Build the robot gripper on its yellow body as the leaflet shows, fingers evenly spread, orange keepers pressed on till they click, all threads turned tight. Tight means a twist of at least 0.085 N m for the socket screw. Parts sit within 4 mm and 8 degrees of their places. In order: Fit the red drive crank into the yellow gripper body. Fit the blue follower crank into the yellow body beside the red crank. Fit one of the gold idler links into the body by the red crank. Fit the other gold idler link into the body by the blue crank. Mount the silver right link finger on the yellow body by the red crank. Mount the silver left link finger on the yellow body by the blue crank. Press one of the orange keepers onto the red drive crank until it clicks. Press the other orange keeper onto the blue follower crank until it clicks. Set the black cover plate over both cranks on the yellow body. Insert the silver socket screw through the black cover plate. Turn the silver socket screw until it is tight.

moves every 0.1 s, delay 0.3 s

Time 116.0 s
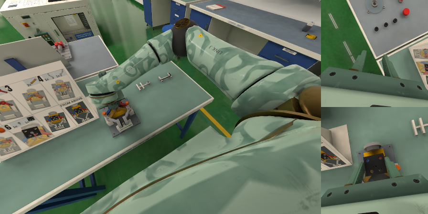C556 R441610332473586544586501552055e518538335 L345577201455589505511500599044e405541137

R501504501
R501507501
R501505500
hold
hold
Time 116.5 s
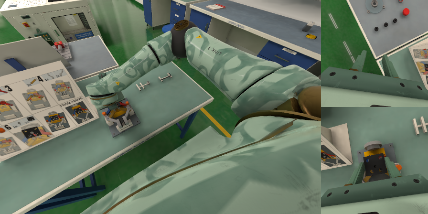C556 R441611332473586544586501552055e518539335 L345577201455589505511500599044e405541137

hold
R500501500
R500503500
R500503500
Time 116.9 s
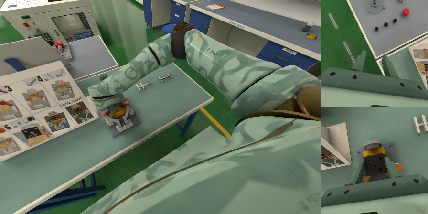C556 R441612332473585544586501552055e518540335 L345577201455589505511500599044e405541137

R500503500
R501503500
R501504500
R500504500
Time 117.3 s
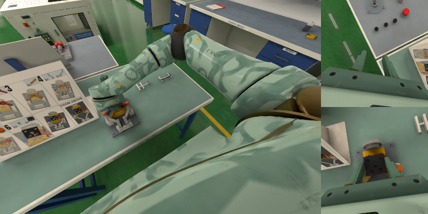C556 R441613332473586544586501552055e517540335 L345577201455589505511500599044e405541137

R500504499
R500503500
R500502500
hold
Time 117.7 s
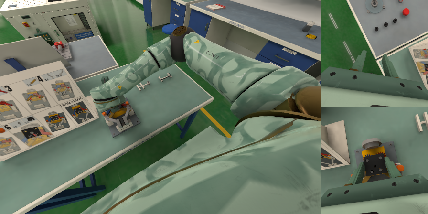C556 R441615332473585544586501552055e517542335 L345577201455589505511500599044e405541137

hold
hold
R500500500500500500510
R500500500500500500508
hold
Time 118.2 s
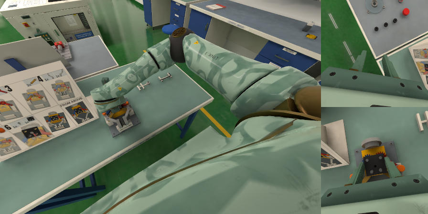C556 R441616332473585544586501552055e517542334 L345577201455589505511500599044e405541137

hold
hold
hold
R501495500
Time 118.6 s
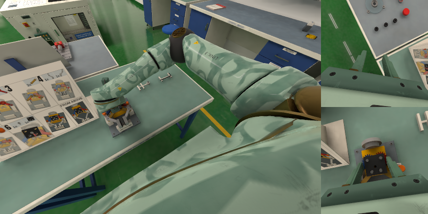C556 R441616332473585544586501552063e517542334 L345577201455589505511500599044e405541137

R501490500
R500484500
R501480501
R507480509498500498500
R515484520497498497500
R524489534494495496500e534489513
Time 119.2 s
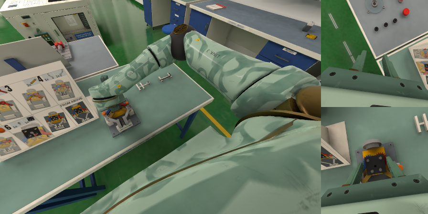C556 R441612332473585544586501552063e518540335 L345577201455589505511500599044e405541137

R532493545493493496471
R535496550494493496500
R535499550496492496500
R535499549496492494500
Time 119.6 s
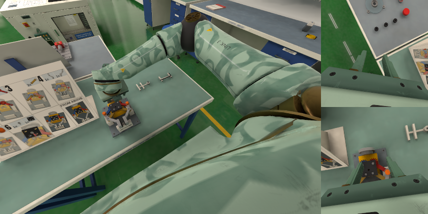C556 R447605341475589539584500555063e527535339 L345578202455589505511500599044e405541137

R535500549495492490500
R532503545492493487500
R529506541489493486500
R526514538487493488500
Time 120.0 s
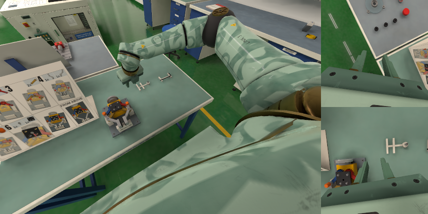C556 R465605366479594527576498565034e545533343 L345578202455589505511500599044e405541137

R524522535486494489500
R517526523490496493500
R508524511495497496500
R503515504
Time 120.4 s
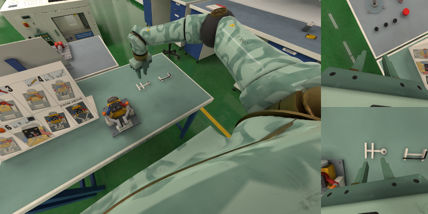C556 R476608382493599511569497573034e541535342 L345578202455589505511500599044e405541137

R501506501
hold
hold
R499509500500500501487
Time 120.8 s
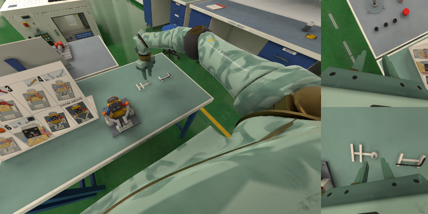C556 R481618388500600500565500576034e530543340 L345578202455589505511500599044e405541137

R498518500
R498520499
R500516500
R500510500
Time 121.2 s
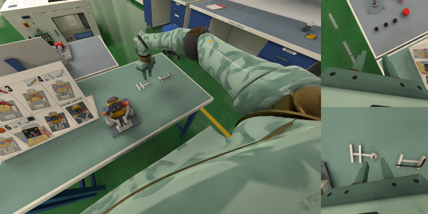C556 R481620389500600500565500576021e530545339 L345578202455589505511500599044e405541137

R500505500
hold
hold
R501499500500500500479
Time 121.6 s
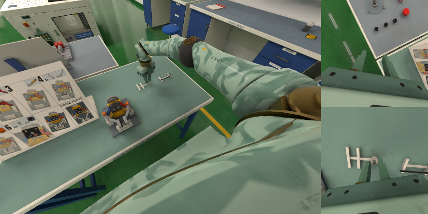C556 R480627388500600500565500576021e527550338 L345578202455589505511500599044e405541137

hold
hold
R500500500
hold
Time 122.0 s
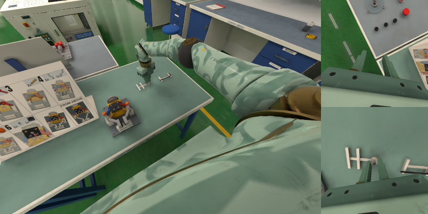C556 R480627388500600500565500576009e527550338 L345578202455589505511500599044e405541137

hold
R500492500
R500484500500499500500
R501473499500497500500
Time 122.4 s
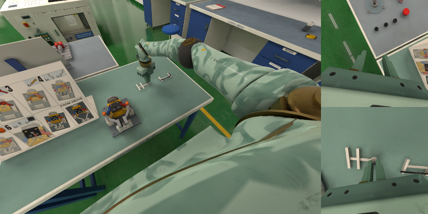C556 R480627389500600500565500576009e527550338 L345578202455589505511500599044e405541137

R499464497501494501500
R495456490503488502500
R489454481505482503500
R484462473508479504500
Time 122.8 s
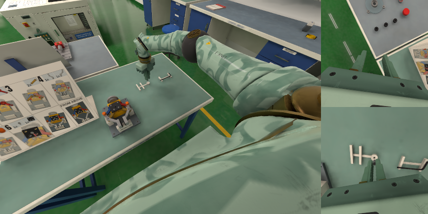C556 R480618388499600501562500578009e529545339 L345578202455589505511500599044e405541137

R480474467511478505500
R478484464512477505500
R476491462511476505500
R474496459507473502500
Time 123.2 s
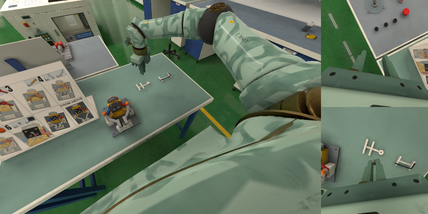C556 R474601379493599511539493592009e540532342 L345578202455589505511500599044e405541137

R472498456503471498500
R473499457499473494500
R475500461495475491500
R476502463493477489500
